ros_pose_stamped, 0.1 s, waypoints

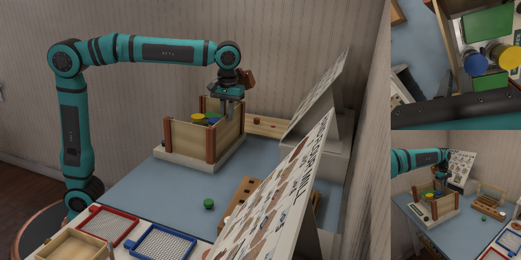R 666 4 158, 1 0 -100, -92 40 0, 16. Base. Camera 674 -1053 616, -10 89 -44, 99 11 -2
pose: {position: {x: 0.6664, y: 0.0038, z: 0.1578}, orientation: {x: -0.547, y: 0.837, z: 0.000, w: 0.003}}
gripper: {position: 0.0161}
base: {forward: 0.0000, left: 0.0000, turn_left: 0.000}

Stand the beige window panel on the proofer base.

pose: {position: {x: 0.6664, y: 0.0039, z: 0.1577}, orientation: {x: -0.547, y: 0.837, z: -0.003, w: 0.002}}
gripper: {position: 0.0169}
